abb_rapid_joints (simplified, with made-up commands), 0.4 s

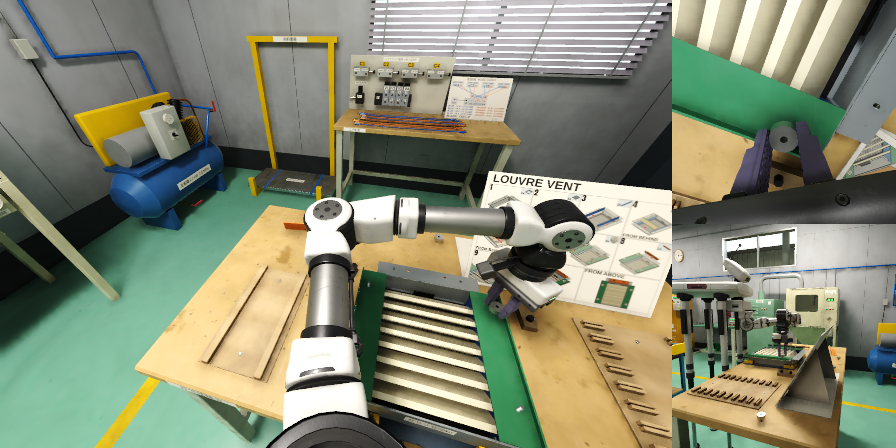R joints -7 95 81 110 82 97 144, 545 -347 85, 0 0 -100, 93 37 0, 25. Torso joints 543. Base. Head 0 39. Camera 255 0 546, 78 0 -63, 0 -100 0
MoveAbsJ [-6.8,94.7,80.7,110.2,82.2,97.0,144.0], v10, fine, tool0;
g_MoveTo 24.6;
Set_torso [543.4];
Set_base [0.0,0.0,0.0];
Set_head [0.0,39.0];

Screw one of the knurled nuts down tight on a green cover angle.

MoveAbsJ [-6.6,94.1,80.1,110.4,82.9,97.8,163.3], v10, fine, tool0;
g_MoveTo 39.6;
Set_base [-0.1,-0.2,0.0];
